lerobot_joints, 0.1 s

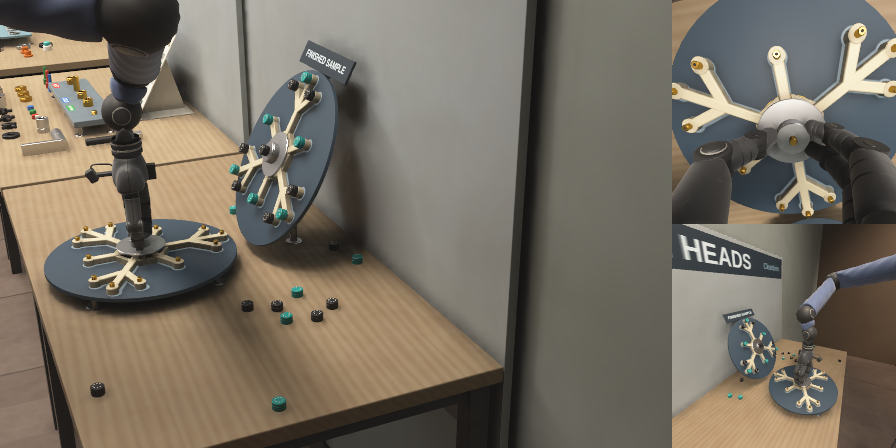R joints 72 68 -101 120 -68 -21 93, 532 -420 82, 3 -1 -100, 69 72 1, 34, tips 0 -19 176, 15 36 178, -15 38 178. Torso joints 897. Base. Camera -594 -1781 822, 73 56 -39, 60 -80 -2
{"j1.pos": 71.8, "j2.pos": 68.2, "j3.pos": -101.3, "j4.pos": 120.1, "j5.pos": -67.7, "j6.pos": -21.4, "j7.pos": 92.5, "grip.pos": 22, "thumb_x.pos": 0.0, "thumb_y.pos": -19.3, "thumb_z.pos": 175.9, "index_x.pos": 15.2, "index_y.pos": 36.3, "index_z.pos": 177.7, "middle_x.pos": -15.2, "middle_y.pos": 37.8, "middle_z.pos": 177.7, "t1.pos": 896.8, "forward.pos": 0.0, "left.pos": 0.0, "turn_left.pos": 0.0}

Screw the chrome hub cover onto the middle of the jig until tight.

{"j1.pos": 70.5, "j2.pos": 67.6, "j3.pos": -100.1, "j4.pos": 120.3, "j5.pos": -68.9, "j6.pos": -22.0, "j7.pos": 117.5, "grip.pos": 13, "thumb_x.pos": 0.0, "thumb_y.pos": -3.3, "thumb_z.pos": 169.7, "index_x.pos": 15.2, "index_y.pos": 19.2, "index_z.pos": 173.8, "middle_x.pos": -15.2, "middle_y.pos": 24.3, "middle_z.pos": 174.7, "t1.pos": 897.9, "forward.pos": 0.0, "left.pos": 0.0, "turn_left.pos": 0.0}
